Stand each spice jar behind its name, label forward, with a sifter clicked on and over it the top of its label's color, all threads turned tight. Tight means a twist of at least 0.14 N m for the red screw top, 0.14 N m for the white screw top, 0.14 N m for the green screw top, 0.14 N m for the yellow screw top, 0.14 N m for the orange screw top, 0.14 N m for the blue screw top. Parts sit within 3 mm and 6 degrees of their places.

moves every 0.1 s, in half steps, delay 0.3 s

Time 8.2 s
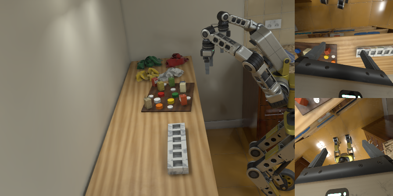C527 R609661718500600500536500593110e670641734 L572664644500600500464500407110e620643604

hold
R500496500 L500496500
R500488500e500488500 L500488500e500488500
R500476500e500474502 L500476500e500474498
R500466500e502462502 L500466500e500462498
R500456500e498458498 L500456500e500458502
R500446500e498456488 L500446500e503456510
R500448500e500454486 L500448500e505454511
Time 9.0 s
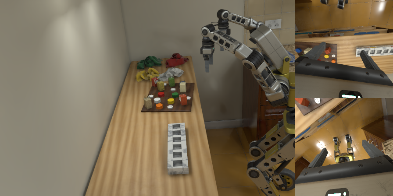C527 R609657718500600500536500593110e670638734 L572660644500600500464500407110e620641604

R500456500e501456496 L500456500e502456502
R500460500e500458502 L500460500e498458498
R500460500e500458502 L500460500e498460498
R500458500e500458498 L500458500e500458500
R500458500e500458498 L500458500e502458502
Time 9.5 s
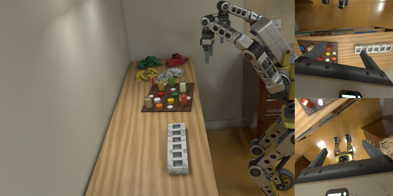C527 R609644718500600500536500593110e670626732 L572647644500600500464500407110e621629605

R500462500e499460504 L500462500e498460498
R500462500e499462506 L500462500e499462496
R500458500e500458498 L500458500e502458502
R500458500e500458500 L500458500e500458500
R500458500e500458500 L500458500e500458500
